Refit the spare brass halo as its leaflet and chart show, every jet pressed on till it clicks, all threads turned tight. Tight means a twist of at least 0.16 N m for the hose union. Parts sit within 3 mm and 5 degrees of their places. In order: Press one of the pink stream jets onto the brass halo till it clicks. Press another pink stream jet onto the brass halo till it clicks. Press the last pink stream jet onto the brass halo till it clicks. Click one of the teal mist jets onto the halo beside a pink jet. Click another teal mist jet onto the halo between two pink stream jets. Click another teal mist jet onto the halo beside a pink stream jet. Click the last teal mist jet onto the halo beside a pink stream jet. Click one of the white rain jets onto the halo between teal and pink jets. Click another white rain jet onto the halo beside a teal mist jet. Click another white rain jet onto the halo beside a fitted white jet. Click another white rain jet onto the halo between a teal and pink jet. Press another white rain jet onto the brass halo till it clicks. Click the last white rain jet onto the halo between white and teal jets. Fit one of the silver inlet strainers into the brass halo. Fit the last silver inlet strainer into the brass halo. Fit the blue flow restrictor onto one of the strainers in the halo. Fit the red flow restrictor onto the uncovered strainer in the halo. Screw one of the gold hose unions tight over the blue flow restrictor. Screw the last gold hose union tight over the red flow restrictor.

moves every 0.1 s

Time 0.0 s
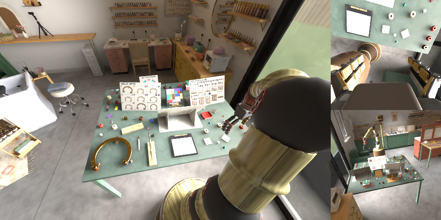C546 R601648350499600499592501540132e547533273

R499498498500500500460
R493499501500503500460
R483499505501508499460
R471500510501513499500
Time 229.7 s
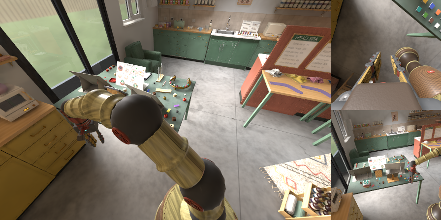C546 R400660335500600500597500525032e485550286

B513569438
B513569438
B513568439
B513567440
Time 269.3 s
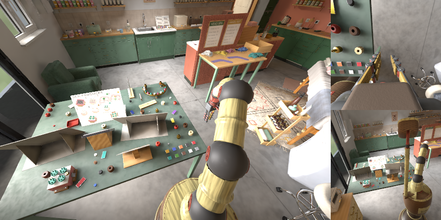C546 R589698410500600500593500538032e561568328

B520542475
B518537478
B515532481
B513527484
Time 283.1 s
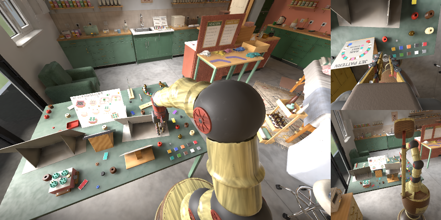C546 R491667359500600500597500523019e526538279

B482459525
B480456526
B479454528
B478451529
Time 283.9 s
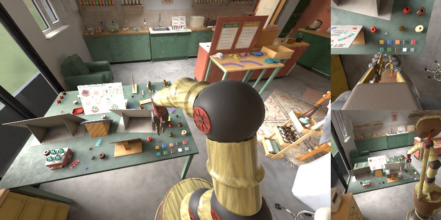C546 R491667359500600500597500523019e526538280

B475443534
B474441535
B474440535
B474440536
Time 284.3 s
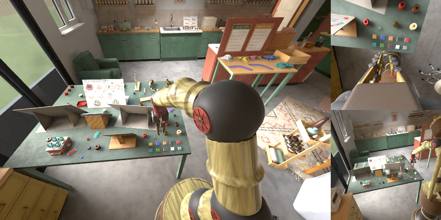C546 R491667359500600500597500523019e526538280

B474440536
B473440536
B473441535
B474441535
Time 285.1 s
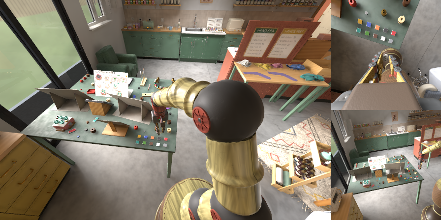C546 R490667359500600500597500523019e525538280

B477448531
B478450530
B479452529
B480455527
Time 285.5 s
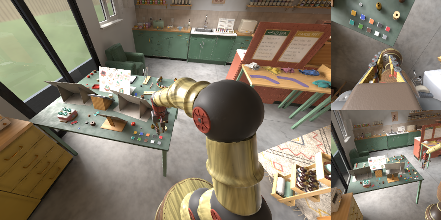C546 R490667359500600500597500523019e525538280

B481458525
B482461524
B483463522
B485467520
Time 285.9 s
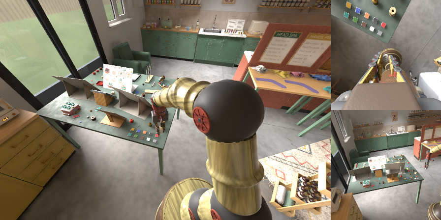C546 R490667359500600500597500523019e525538280

B487470518
B488474516
B489477514
B491481511
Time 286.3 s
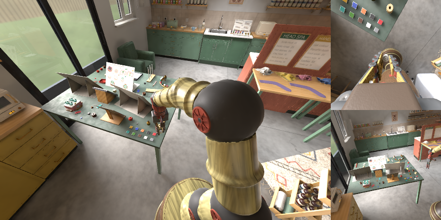C546 R490667359500600500597500523019e525538279

B493485509
B495489507
B497493504
B499497502
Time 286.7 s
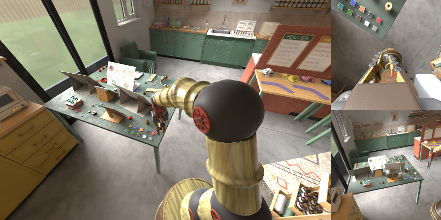C546 R490667359500600500597500523019e525538280

B500498501
B502495503
B504490505
R503498500500500500500 B507485507
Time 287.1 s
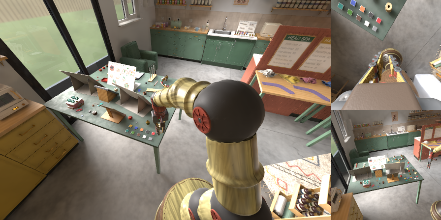C546 R491667359500600500597500523019e526538280

B509481509
B511477512
B513472514
B515468516
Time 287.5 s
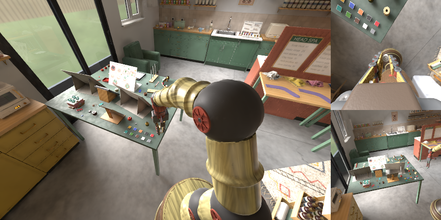C546 R491667359500600500597500523019e527538281

B517464518
B519460521
B521456522
B523453524
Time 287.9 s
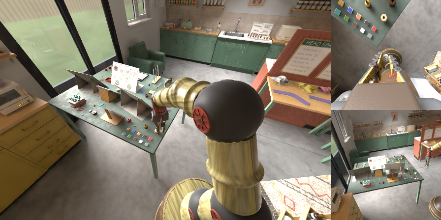C546 R491667359500600500597500523019e527538282

B524450525
B526446527
B527443528
B529441530
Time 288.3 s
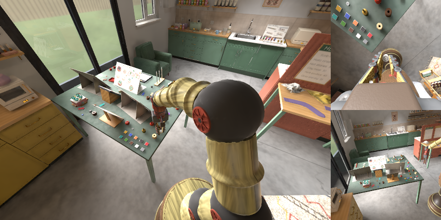C546 R491667359500600500597500523019e525538280

B530439531
B531437532
B532435533
B533433534
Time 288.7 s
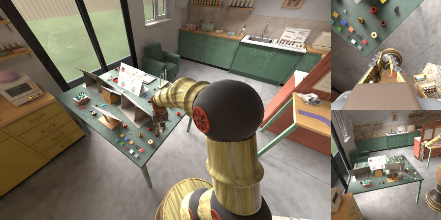C546 R490667359500600500597500523019e525538280

B533432535
B533432535
B534431535
R501499499 B535430535
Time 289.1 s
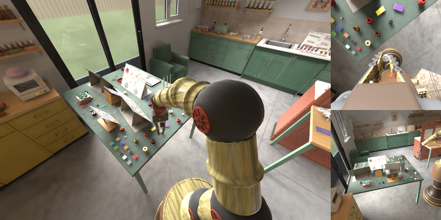C546 R490667359500600500597500523019e527538283

B535430536
B534431536
B533431535
B533432534
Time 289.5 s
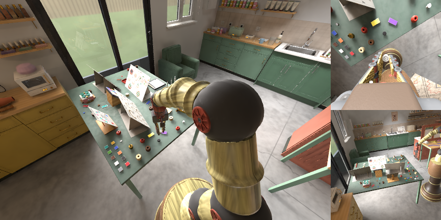C546 R490667359500600500597500523019e525538279

B533433534
B532434533
B531436532
B530438531
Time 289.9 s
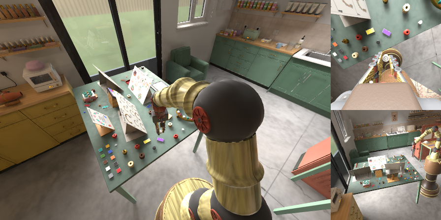C546 R490667359500600500597500523019e527538282

B529441531
B528443529
B526446527
B525449526
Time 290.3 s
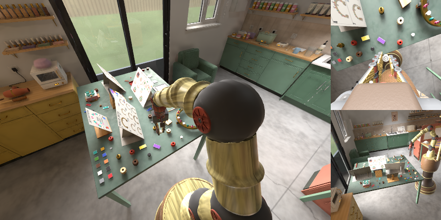C546 R490667358500600500597500523019e525538279

B523452525
B521455523
B519459520
B518463518
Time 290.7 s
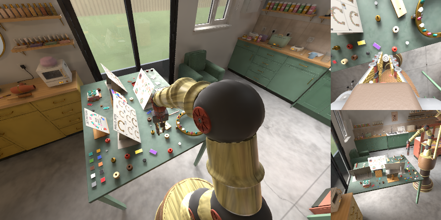C546 R490667358500600500597500523019e525538279

B516467517
B514471515
B511475513
B509479510
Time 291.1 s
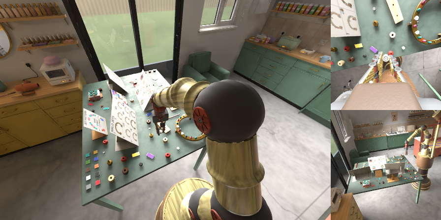C546 R490667358500600500597500523019e525538279

B507484508
B506489506
B503493503
hold
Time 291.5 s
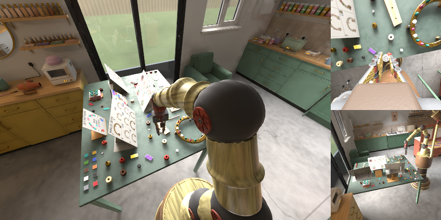C546 R490667358500600500597500523019e525538279

hold
hold
hold
hold
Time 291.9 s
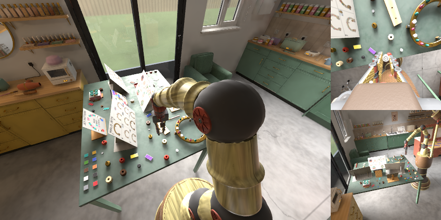C546 R491667359500600500597500523019e525538280

hold
hold
hold
R515503502500504500500
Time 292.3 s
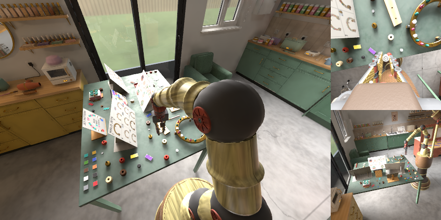C546 R490667359500600500597500523019e525538279

R529509506500508500500
R543515510500512501500
R551517512500514500500
R554519513500515499500
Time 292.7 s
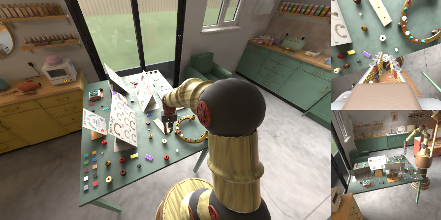C546 R503672362499600500599501510019e529539283

R554519512501516499500
R554519512501516499500
R554518512501516499500
R554519513500516498500
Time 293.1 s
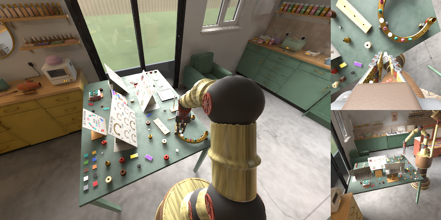C546 R528682368498600500599502484019e534542290

R554519513500516498500
R554519513500515499500
R554518512501515499500
R554518512501516499500
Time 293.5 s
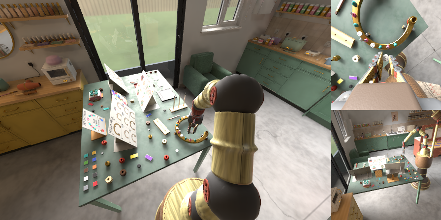C546 R550690373498600499593501463019e542547300

R553518512501516498500
R553519512501516498500
R551519512501515499500
R540522509500511499500
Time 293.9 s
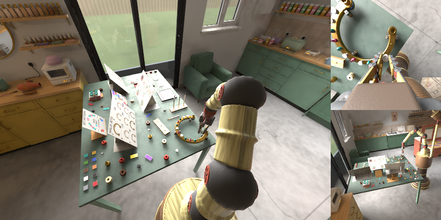C546 R572699379499600500582501442019e552554309

R527524506500508499500
R512522503
R503517500
R499510499
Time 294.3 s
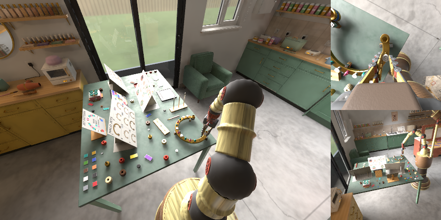C546 R579708380499600499577500437019e556560315

R499505499
R499502499
hold
hold
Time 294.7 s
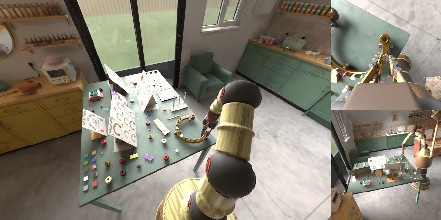C546 R579711380500600500578500437019e557561316

hold
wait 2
R498498498
hold
hold
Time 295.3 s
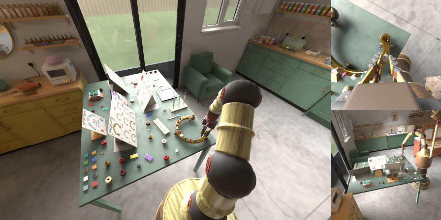C546 R579711380500600500578500437019e557561316

hold
hold
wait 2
R499507498
R499515498
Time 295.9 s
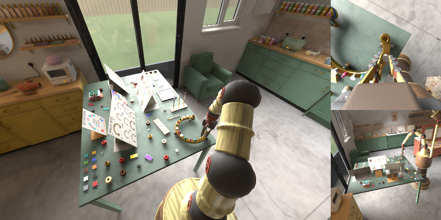C546 R579712380499600500578500437019e557562317

R499517498
R500512499
R500508498
R500506498
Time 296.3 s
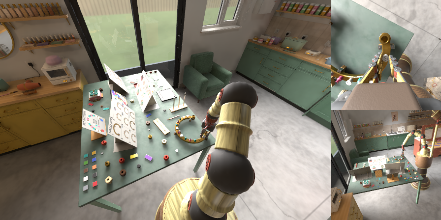C546 R579718380499600500578500437020e558565320

hold
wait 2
R499502499
R499503498
R499506498
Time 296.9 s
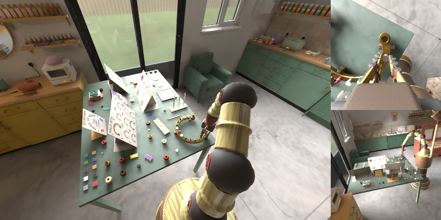C546 R579719380500600500578500437019e558566321

R499509498
R499511498
R499512498
R499512498
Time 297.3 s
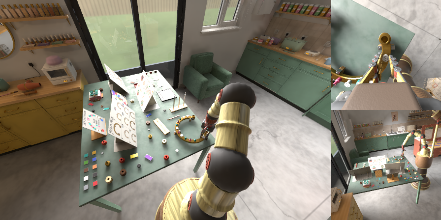C546 R579721381500600500578500437020e559567323

R499511497
hold
hold
R499507497
R499503497
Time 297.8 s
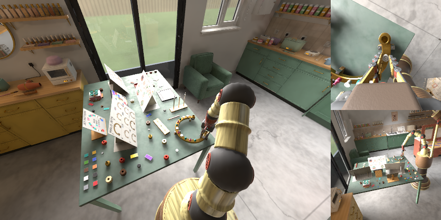C546 R579721381500600500578500437019e559567323

R499499498
R499496498
R499495498
hold
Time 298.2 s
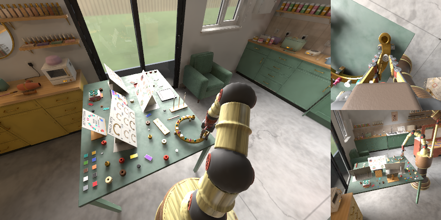C546 R578720380500600500578500437019e558566320

hold
R499495498500500500512
hold
hold
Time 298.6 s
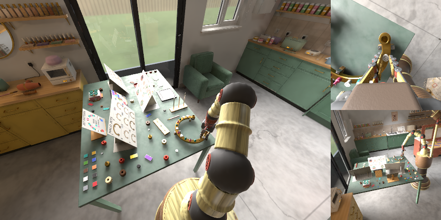C546 R578720379500600500578500437023e558566320

hold
hold
hold
R500493500
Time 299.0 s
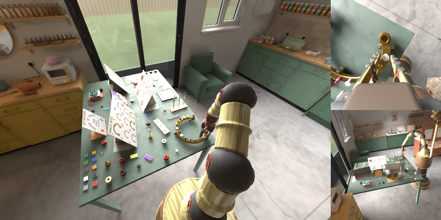C546 R579720380500600500578500437032e558566320

R500481499
R499468498
R497458497
R487461493500496500500
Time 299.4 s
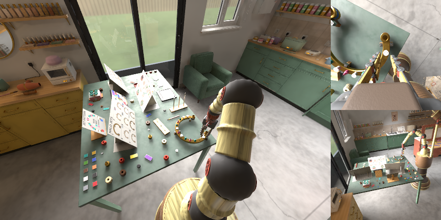C546 R578706379500600500578500437032e556559314

R470473487500491500500
R457487481500487500500
R451495478500485500500
R450498478500484500500
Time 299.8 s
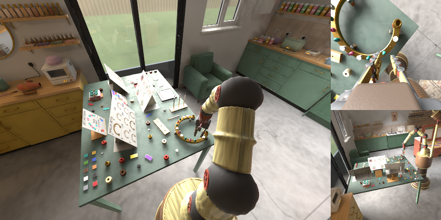C546 R560701372500600501588500453032e548552306

R451499477499484501500
R451499478499484501500
R451499478500484501500
R450499478500485501500
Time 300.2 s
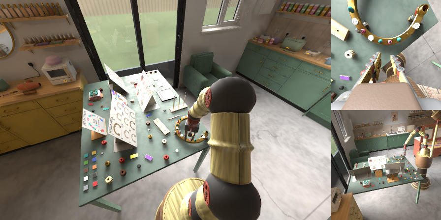C546 R540701364501600501597500475032e538549300

R451499477500485501500
R455506479499486501500
R463518483500488501500
R475529489500492501500
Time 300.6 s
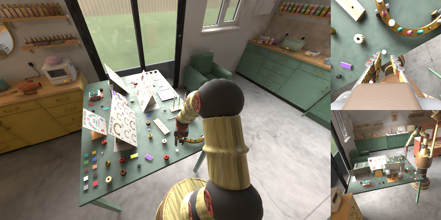C546 R523706357501600501600499493032e531549298

R489533495
R498528499500499501500
R502520499
R502511499
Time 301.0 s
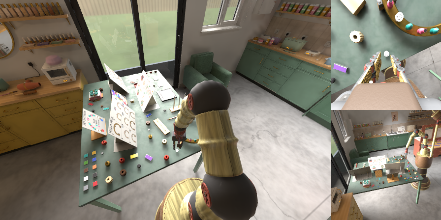C546 R521717355500600500600500495032e529555306

R501507499
R500503499
R500501499
hold
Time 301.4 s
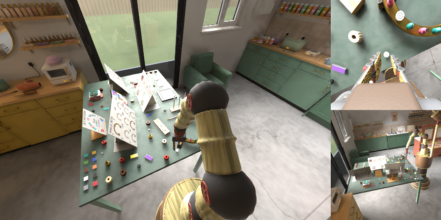C546 R521719356500600500600500495032e528556308

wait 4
R501499500
hold
hold
hold
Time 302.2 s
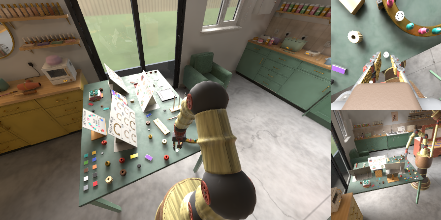C546 R522719356500600500600500495032e529557308

R501509498
R502520498
R502524497
R501520499
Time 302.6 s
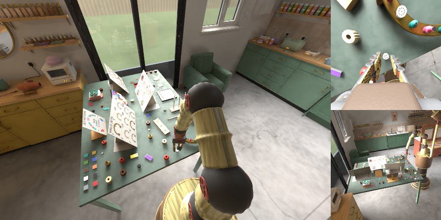C546 R522726355500600500600500495032e528561313

R501514498
R501508499
hold
hold
